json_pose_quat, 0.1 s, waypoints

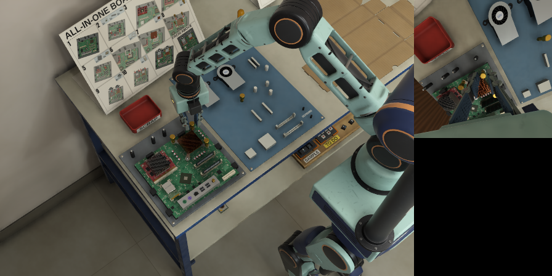R 510 239 72, 1 -1 -100, -25 -97 1, 23. Base. Camera -184 678 1521, 38 -27 -88, -61 -80 -2
{"arm": {"position": [0.510, 0.239, 0.072], "rotation": [0.004, 0.992, -0.127, 0.004], "gripper": 0.023}, "base": [0.000, 0.000, 0.000]}

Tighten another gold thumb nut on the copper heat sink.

{"arm": {"position": [0.509, 0.239, 0.072], "rotation": [0.005, 0.978, 0.207, 0.003]}}
